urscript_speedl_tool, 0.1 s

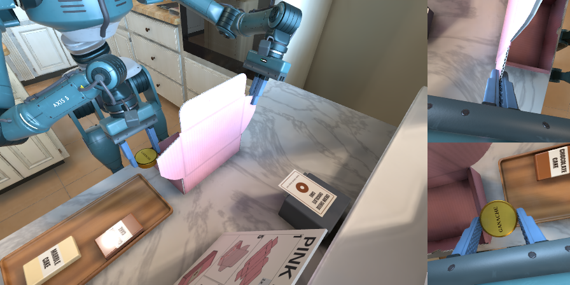R -170 393 363, 19 96 -18, -69 0 -72, 57. L 114 326 517, -29 91 -29, -72 -1 69, 2. Base. Camera 511, 1 69 72, 100 -1 0

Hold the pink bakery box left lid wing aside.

speedl(in_tool([0.067, -0.232, 0.032, 0.00, 0.00, 0.00]), a=5) # right
rq_move(129) # right
speedl(in_tool([0.000, 0.000, 0.000, 0.00, 0.00, 0.00]), a=5) # left
rq_move(246) # left
set_base([0.000, 0.000, 0.00])
